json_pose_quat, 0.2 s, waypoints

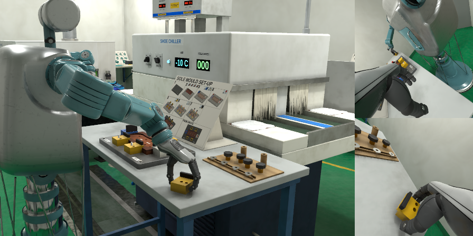R 307 -503 22, 0 0 -100, 43 -90 0, 59, tips 16 9 125, 21 84 126, 4 83 125. L 315 321 153, 0 0 -100, 18 98 0, 64, tips 15 -7 124, 21 -87 126, 4 -86 125. Base. Camera -230 -1279 442, 54 81 -23, 83 -55 1
{"right": {"position": [0.307, -0.503, 0.022], "rotation": [0.001, 0.976, 0.219, 0.002], "gripper": 0.059, "thumb": [0.016, 0.009, 0.125], "index": [0.021, 0.084, 0.126], "middle": [0.004, 0.083, 0.125]}, "left": {"position": [0.315, 0.321, 0.153], "rotation": [0.001, -0.088, -0.996, 0.000], "gripper": 0.064, "thumb": [0.015, -0.007, 0.124], "index": [0.021, -0.087, 0.126], "middle": [0.004, -0.086, 0.125]}, "base": [0.000, 0.000, 0.000]}

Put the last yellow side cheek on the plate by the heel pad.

{"right": {"position": [0.307, -0.503, 0.020], "gripper": 0.034, "thumb": [0.016, 0.020, 0.125], "index": [0.021, 0.073, 0.126], "middle": [0.004, 0.071, 0.125]}, "left": {"gripper": 0.065}}
